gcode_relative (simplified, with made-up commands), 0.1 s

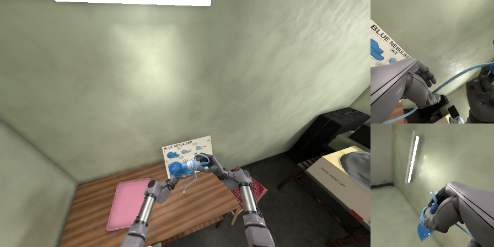R 589 -24 490, -39 87 30, 86 23 46, 28, tips 14 24 125, 22 66 125, 5 68 126, -12 43 56, -28 40 51. L 642 11 338, 19 -97 15, -98 -20 -5, 26, tips 15 -27 125, 22 -67 125, 5 -67 125, -11 -40 66, -27 -38 59. Base. Head 6 40. Camera 245 9 1028, 76 8 -64, 10 -99 0

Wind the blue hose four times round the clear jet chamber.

T1 G91 G1 X0.0 Y0.0 Z0.0 A0.0 B0.0 C0.0 S13.1
T2 G91 G1 X0.0 Y0.0 Z0.0 A0.0 B0.0 C0.0 S26.3
